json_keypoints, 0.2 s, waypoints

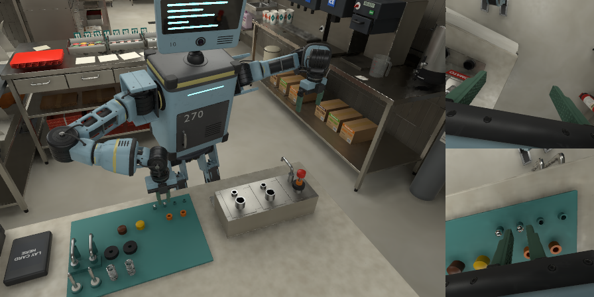R 299 -302 47, 0 0 -100, 22 97 0, 23. L 342 383 296, 0 0 -100, 0 100 0, 110. Base. Camera 1089 -547 906, -67 44 -60, 54 84 2
{"right": {"points": [299.1, -302.1, 166.8, 294.2, -323.3, 46.8, 303.9, -281.2, 46.8]}, "left": {"points": [341.9, 383.4, 416.4, 341.5, 448.3, 296.4, 341.7, 318.3, 296.4]}, "base": [0.0, 0.0, 0.000]}

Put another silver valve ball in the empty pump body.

{"right": {"points": [298.7, -302.0, 154.9, 293.9, -323.1, 34.9, 303.6, -281.1, 34.9]}, "left": {"points": [341.8, 383.5, 416.4, 341.4, 448.4, 296.4, 341.7, 318.4, 296.5]}, "base": [-0.1, 0.0, 0.000]}
